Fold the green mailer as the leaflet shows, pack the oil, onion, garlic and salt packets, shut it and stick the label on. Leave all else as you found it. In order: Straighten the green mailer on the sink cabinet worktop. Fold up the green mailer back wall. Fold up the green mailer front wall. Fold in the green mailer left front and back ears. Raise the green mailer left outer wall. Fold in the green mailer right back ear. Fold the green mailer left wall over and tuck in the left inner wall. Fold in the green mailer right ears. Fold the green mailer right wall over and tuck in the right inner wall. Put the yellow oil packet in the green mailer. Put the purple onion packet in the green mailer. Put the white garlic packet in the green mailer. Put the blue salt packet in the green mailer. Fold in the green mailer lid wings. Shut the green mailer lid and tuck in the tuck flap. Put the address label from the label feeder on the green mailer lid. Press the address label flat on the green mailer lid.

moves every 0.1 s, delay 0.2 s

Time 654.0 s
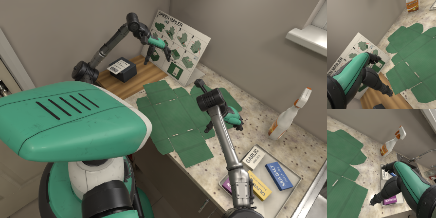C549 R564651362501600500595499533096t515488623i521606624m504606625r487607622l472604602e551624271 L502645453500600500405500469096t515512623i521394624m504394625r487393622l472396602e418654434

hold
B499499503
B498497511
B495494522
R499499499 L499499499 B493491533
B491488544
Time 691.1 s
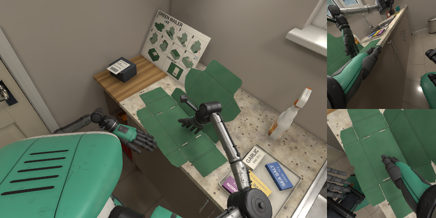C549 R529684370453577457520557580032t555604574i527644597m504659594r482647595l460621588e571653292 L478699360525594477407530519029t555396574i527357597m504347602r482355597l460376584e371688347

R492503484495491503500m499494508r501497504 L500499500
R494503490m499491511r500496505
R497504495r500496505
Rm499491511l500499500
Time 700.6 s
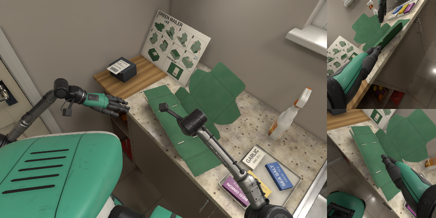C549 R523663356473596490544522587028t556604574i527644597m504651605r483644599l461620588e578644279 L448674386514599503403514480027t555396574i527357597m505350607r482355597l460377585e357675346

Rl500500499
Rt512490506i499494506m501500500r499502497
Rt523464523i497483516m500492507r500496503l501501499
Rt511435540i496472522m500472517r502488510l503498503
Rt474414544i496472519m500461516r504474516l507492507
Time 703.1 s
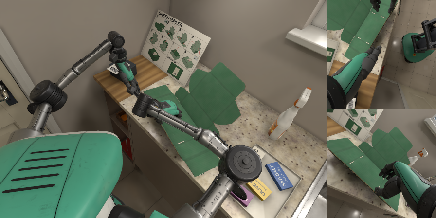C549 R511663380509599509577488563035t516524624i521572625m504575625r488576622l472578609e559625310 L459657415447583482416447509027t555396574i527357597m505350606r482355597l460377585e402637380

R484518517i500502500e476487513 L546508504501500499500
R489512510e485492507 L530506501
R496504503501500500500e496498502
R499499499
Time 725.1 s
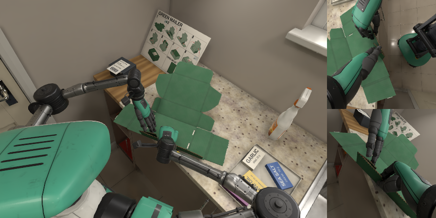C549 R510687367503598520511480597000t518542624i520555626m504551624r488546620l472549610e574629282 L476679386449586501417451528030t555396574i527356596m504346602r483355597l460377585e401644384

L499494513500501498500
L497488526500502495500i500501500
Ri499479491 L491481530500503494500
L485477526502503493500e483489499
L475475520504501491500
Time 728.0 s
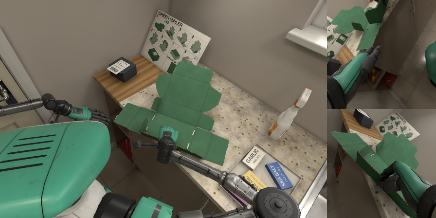C549 R511687367503598520511480597000t518542624i520555626m505552624r487546621l472549610e574629282 L420704391500600500403500477029t555396574i527357596m504346602r482355598l460377585e332636339

L523510507
L524504507
L524500507
L519492506i500500499
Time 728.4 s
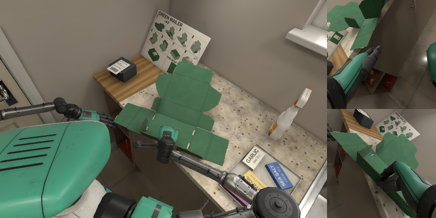C549 R511687367503598520511480597000t518542624i520555626m505552624r487546621l472549610e574629282 L429712394500600499403500478029t555396574i527357597m504346602r482355598l460377585e338644349

L512485505
L504480503500500501500
L501477502500501501500i499501501
L501473501500501502500
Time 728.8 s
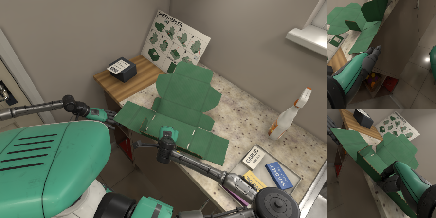C549 R511687367503598520511480597000t518542624i520555626m505552624r487546621l472549610e574629282 L435709396500600499403500478029t555396574i527357597m504346602r482355598l460377585e340646352

L504469500499501502500
L507466499499501502500
L510465499499502503500
L516465497499502503500i500499500
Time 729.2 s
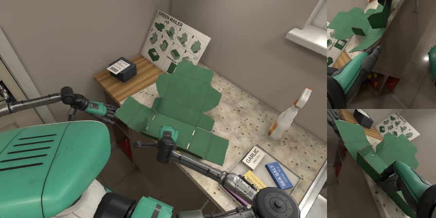C549 R511687367503598520511480597000t518542624i520555626m505552624r487546621l472549610e574629282 L436696396497600499402497479028t555396574i526359599m504346602r482355598l460377585e341644354

Rr501498499 L522466495499502503500
L526469493499502503500i500498498e522499525
L529471492499501503500i500497497
L532476490499501503500
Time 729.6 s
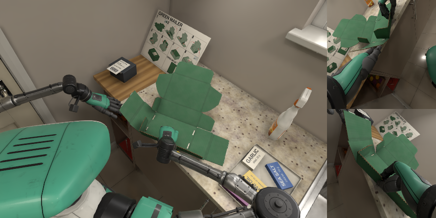C549 R511687367503598520511480597000t518542624i520555626m505552624r488546621l472549610e574629282 L442682394493600499402493482029t555396574i526358599m504346602r482355598l460377585e346645360

L535481489499502503500i501497497
L535488490499502503500
L532493491499502502500i501501501
L528498491500502502500
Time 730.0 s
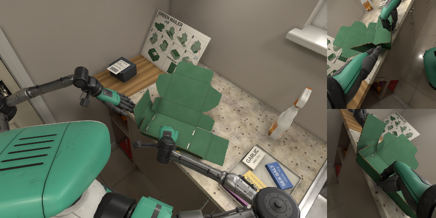C549 R511687367503598520511480597000t518542624i520555626m505552624r488546621l472549610e574629282 L455672389488599498402488485029t555396574i526356597m504346602r482355598l460377585e359644371

L523500493500501502500i501498497
L514501496
L503501501i502496494m501503503
L484502507500500498500i502496494
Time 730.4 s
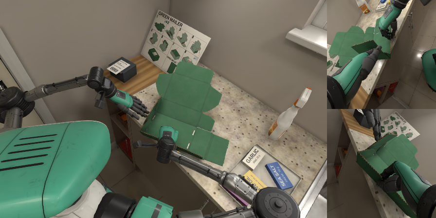C549 R511687367503598520511480597000t518542624i520555626m505552624r488546621l472549610e574629282 L467670384484599498402483487028t555396574i526358600m504347603r482355598l460377585e373644378

L468504512500499497500i501496494m500499498e465499481
L461508515501498497500i501497494
L463513515501498497500
L467521513500498497500i501497494
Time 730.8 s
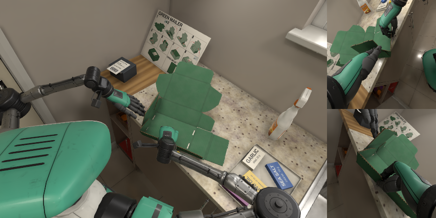C549 R511687367503598520511480597000t518542624i520555626m505552624r488546621l472549610e574629282 L461670387486599498402486486028t555396574i527357598m505349605r482355598l460377585e365644375

L470524512500498497500i500498496
L465519508i500500499
L458511503500499499500
L452501497i499500500
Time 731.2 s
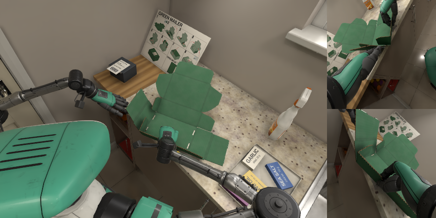C549 R511687367503598520511480597000t518542624i520555626m505552624r488546621l472549610e574628282 L444679393492600498402492483029t555396574i527356597m504347602r482355598l460377585e346644360

L453494493i500500499
L471495495i500500499
hold
Li500500499
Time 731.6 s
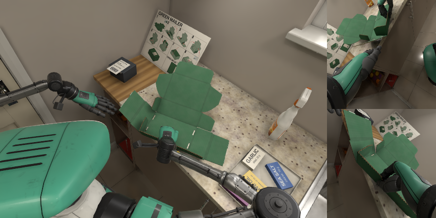C549 R511687367503598520511480597000t518542624i520555626m505552624r488546621l472549610e574628282 L426680392493600499402493482028t555396574i526359600m504347602r482355598l460377585e336638346

Li500496495
hold
Lt501500500i500496496
Lt511507504i500502502m500502503
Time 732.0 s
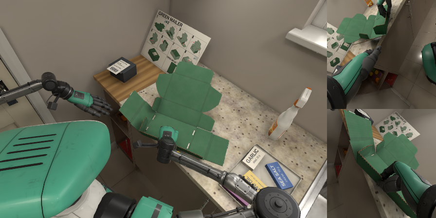C549 R511687367503598520511480597000t518542624i520555626m505552624r488546621l472549610e574628282 L424679392493600498402493482027t555396574i526362603m504347602r482355598l460377585e335637344

Lt523532520i498514512m500513512r501505506l501501502
Lt514562538i496526520m500528518r503516514l503503504
Lt480585545i496527518m500533517r504523518l507509510
Lt442585530m500530511r504528516l510515514
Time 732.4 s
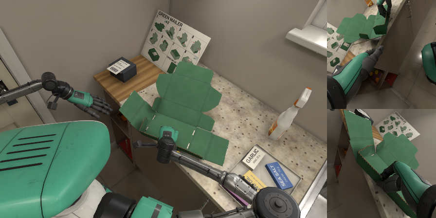C549 R511687367503598520511480597000t518542624i520555626m505552624r488546621l472549610e574628282 L424679392493600498402493482037t573414586i525368609m504355610r483358601l460377586e335637344

Li498511505m500520505r502515508l508512510
Lt471528499r501513505
L500500501t488510497r500507502l502504503
Rt499523489i500483493m500494497r500499500 Lt494497500i500504501m500504500r500509502l501505503
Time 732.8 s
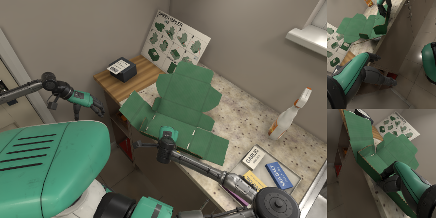C549 R511687367503598520511480597000t518542624i520555626m505552624r488546621l472549610e574628282 L424679392493600498402493482096t528502626i522391623m504389625r487386619l470391599e335637344

R501506501t499508497i500494498m500498499 Lt495490501i500509502m500509501r500510501l501508505
R501504501t500499500i499500500m500501500r500501500l500501500 Lt498485501i500513501m500513500r500513500l501509505
R501503501i499501500m500502500r500502500l500502500 Lt499488500i500513500m500512500r500512500
R501501501t500499500i499502500m500503501r500503500l500503500 Lt500490500i500510500m500512500r500511500l501507503
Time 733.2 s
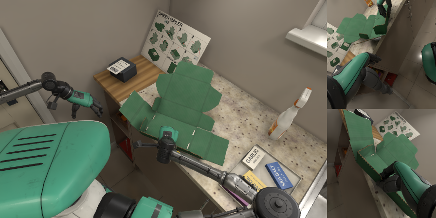C549 R511687367503598520511480597000t519540624i521555627m505551624r488546621l472549610e574628282 L424679392493600498402493482088t515503625i521400626m504399625r487399622l472399604e335637344

R501498500t499499499i499503499m500503500r500503500l500503500 Lt500490500i500511500m500512500r500512500l500510503
R500494500t499495499i499507499m500506500r500508500l500507500 L501498500501500499500t500488500i500512500m500512500r500512500l500510502
R500490500t498488500i500511499m500512501r500514501l500515500 L507490503502498494500i500511500m500511500r500512500l500510501
R500485501t498486501i501511500m500514501r500516501l500518500 L512481506504497488500t501494499i500502500m500502500r500505500l500508500
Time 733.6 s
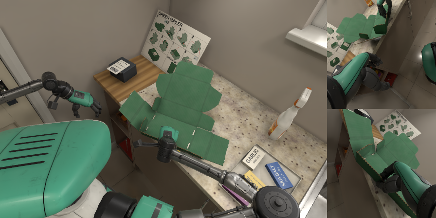C549 R511688367503598519512481597002t519538624i520558626m505554624r488549621l472552610e574628282 L424679392493600498402493482062t515491625i521414626m504414625r487413622l472408608e335637344

R503479502t498490501i501507500m499510501 L514477508505496484500t500502500i500501500m500501500l500502500
R506475503r500509500e500489491 L513477508505496484500t500501500i500502500m500501500r500502500l500504500
R511470504 L512478507505496484500t501488498i500509499m500506499r500502500
R516467505t499499500 L513478508505495484500t500498500i500502500m500502500l500502500
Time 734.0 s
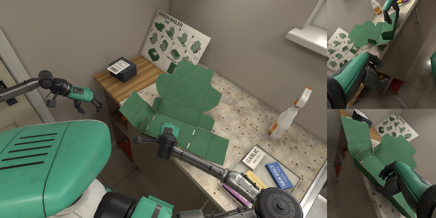C549 R511681367503598519512481597029t516525624i521570626m505568625r488565622l472570610e574626281 L429672395508600503403509478045t515482624i521422626m504421625r487422622l472419609e334635342

R527468508500495500500t499500500 L515477508504495484500t500493499i500503500m500502500l500501500
R538472511500489500500i500499500 L519477507504496485500t499505501i500497501m500500501
R546478512501486501500 L527476506505496486500i500498500
R550482511503484501500 L535477504504496487500
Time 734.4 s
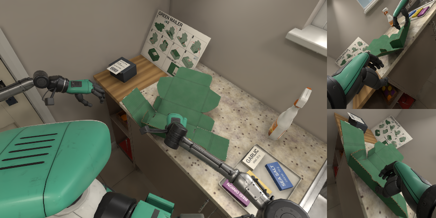C549 R519668370502598519509481598031t515524624i521570626m504570625r488570621l472572610e574624273 L436662398531594511410533472036t515478624i521427625m504425625r487424622l472422609e332634339

R552486507504483501500 L541481501502497492500
R553489501504484501500 L545486498500498498500
R552493490506487501500 L548491495499498502500e529510545
R550496479508490502500 L549494493498499504500e536507546
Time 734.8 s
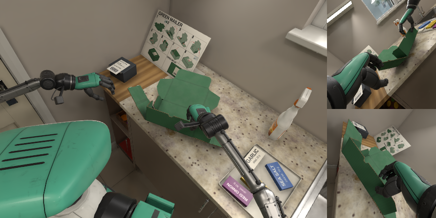C549 R540659373497598522487478597031t515524625i521570626m504570625r488571621l472572610e575630261 L451652400546587517418549469040t515481625i521425625m504425626r487424622l472422609e336637346

R547499471509493503500 L549494490498500506500
R545501467509494503500 L548497490498500507500
R544502466509494503500e488519470 L548496491498500507500
R540503469508495503500e490518477 L545496492498500507500
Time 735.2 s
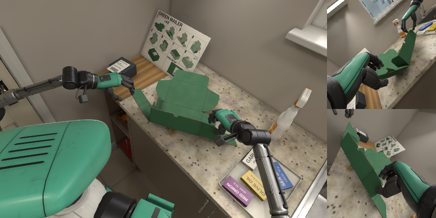C549 R562657365490594531473467590031t515524625i521570626m504570625r488571621l472572610e572637247 L472649396541590514416543467041t515481625i521425625m504425626r487424622l472422609e353642366

R524502481505497502500 L528498494
L509499498500500501500
R498499500
hold
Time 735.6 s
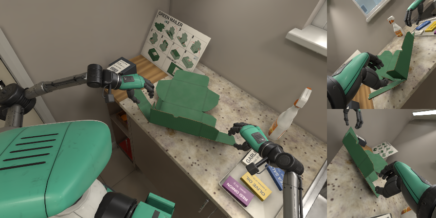C549 R577658353484589542469455584031t515524625i521570626m504570625r488571621l472572610e568644236 L489648392532594512412534467041t515481625i521425625m504425626r487424622l472422609e373641378

hold
hold
R502501500 L501500499
hold
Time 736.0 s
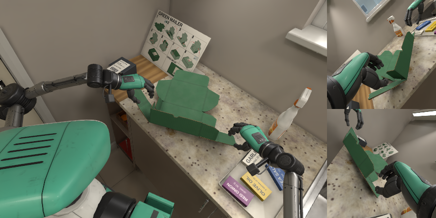C549 R577657353484590541468456584031t515524625i521570626m504570625r488571621l472572610e568644237 L489648392532594512412534467041t515481625i521425625m504425626r487424622l472422609e373641379

R500500500
hold
hold
B500500501
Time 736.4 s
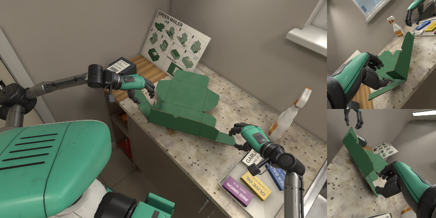C549 R577658353484590541468456584031t515524625i521570626m504570625r488571621l472572610e568644237 L489648392532594512412534467041t515481625i521425625m504425626r487424622l472422609e373641379

B498498511
B496494528
B493490544
B492488553
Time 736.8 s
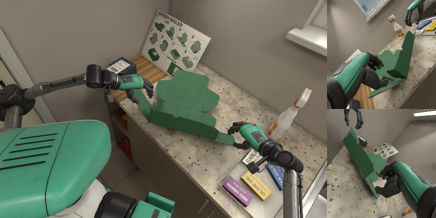C549 R575658357483590540465456583031t515524625i521570626m504570625r488571621l472572610e571644240 L485648393532594513414534463041t515481625i521425625m504425626r487424622l472422609e369641374

B492488553
B494490543
L500500501 B496494527
hold
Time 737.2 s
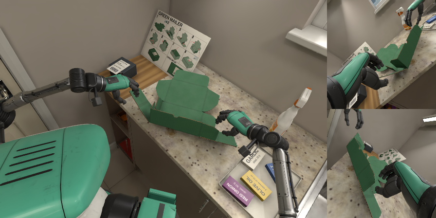C549 R567658369477590538454456577031t515524625i521570626m504570625r488571621l472572610e577644252 L473648392529594518419534452041t515481625i521425625m504425626r487424622l472422609e361641360

hold
hold
hold
hold
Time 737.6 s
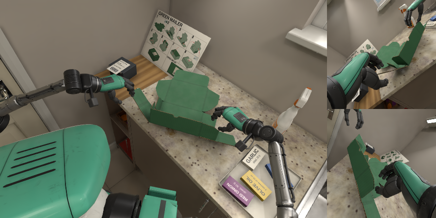C549 R564658372476590537452456576031t515524625i521570626m504570625r488571621l472572610e579644257 L469648392529594518421534449041t515481625i521425625m504425626r487424622l472422609e359641355

L517487497497495503500t500497500i500501500m500501500r500502500l500502500
L534475494494490505500t501493499i500503500m500503499
L544476492493487506500t500498500i500501500m500501500
L546485492492486507500t500501500i500501500
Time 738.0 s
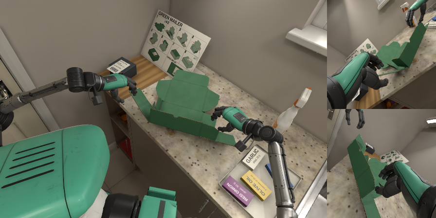C549 R564657372476590537452456576031t515524625i521570626m504570625r488571621l472572610e579644256 L474644391525595517423530445039t515480625i521425625m504426626r487425622l472423609e362639357

L546495491492487507500e560474514
L544502491493487507500e557476507
L542508492493487506500
L540510493493488505500
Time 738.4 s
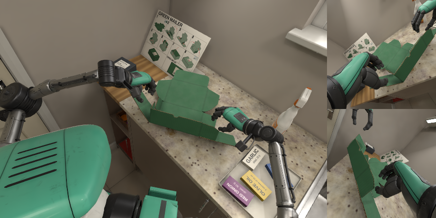C549 R564658372476590537452456576031t515524625i521570626m504570625r488571621l472572610e579644256 L493640387512599509433515427037t515479624i521427625m504427626r488426622l472424609e388627366

L535513494494490505500
L530513495496491505500
L527513495496491504500e536491491
L525512495496492504500e531488489
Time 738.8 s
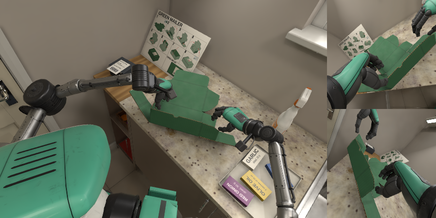C549 R564658372476590537452456576031t515524625i521570626m504570625r488571621l472572610e579644256 L511645383501600499447500415037t515479624i521427625m504427626r488426622l472424609e415622364

Re500500500 L516507497e519490492
L505503499499499500500
hold
L498501500
